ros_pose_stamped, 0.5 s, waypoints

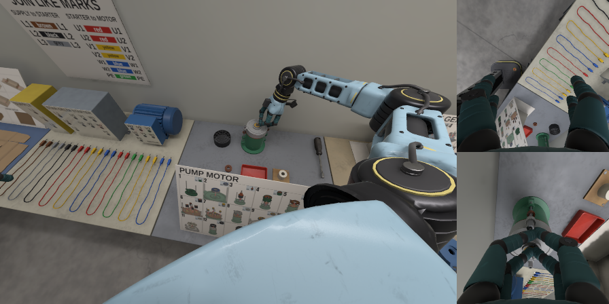R 485 -389 164, 6 23 -97, -96 26 0, 0, tips 17 -1 126, 19 7 132, -19 5 131, -19 -5 131. L 399 384 353, 0 0 -100, 100 0 0, 112, tips 19 66 131, 19 -66 131, -19 -66 131, -19 66 131. Base. Head -26 57. Camera 116 -28 685, 48 -24 -84, -43 -90 0
right_pose: {position: {x: 0.4850, y: -0.3888, z: 0.1636}, orientation: {x: -0.602, y: 0.789, z: 0.075, w: 0.095}}
right_gripper: {position: 0.0000}
right_thumb: {thumb_x: 0.0171, thumb_y: -0.0005, thumb_z: 0.1265}
right_index: {index_x: 0.0186, index_y: 0.0075, index_z: 0.1319}
right_middle: {middle_x: -0.0186, middle_y: 0.0050, middle_z: 0.1310}
right_ring: {ring_x: -0.0186, ring_y: -0.0048, ring_z: 0.1306}
left_pose: {position: {x: 0.3992, y: 0.3842, z: 0.3530}, orientation: {x: -0.707, y: -0.707, z: 0.001, w: 0.001}}
left_gripper: {position: 0.1117}
left_thumb: {thumb_x: 0.0186, thumb_y: 0.0661, thumb_z: 0.1310}
left_index: {index_x: 0.0186, index_y: -0.0661, index_z: 0.1310}
left_middle: {middle_x: -0.0186, middle_y: -0.0661, middle_z: 0.1310}
left_ring: {ring_x: -0.0186, ring_y: 0.0661, ring_z: 0.1310}
base: {forward: 0.0000, left: 0.0000, turn_left: 0.000}
head: {pan: -0.450, tilt: 1.000}

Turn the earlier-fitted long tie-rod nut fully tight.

right_pose: {position: {x: 0.4845, y: -0.3923, z: 0.1708}, orientation: {x: -0.601, y: 0.790, z: 0.075, w: 0.095}}
right_gripper: {position: 0.0212}
right_thumb: {thumb_x: 0.0191, thumb_y: -0.0183, thumb_z: 0.1311}
right_index: {index_x: 0.0186, index_y: 0.0186, index_z: 0.1314}
right_middle: {middle_x: -0.0186, middle_y: 0.0180, middle_z: 0.1310}
right_ring: {ring_x: -0.0186, ring_y: -0.0178, ring_z: 0.1305}
left_pose: {position: {x: 0.3987, y: 0.3826, z: 0.3539}, orientation: {x: -0.707, y: -0.707, z: 0.001, w: 0.001}}
base: {forward: 0.0000, left: 0.0001, turn_left: 0.000}
head: {pan: -0.447, tilt: 1.000}
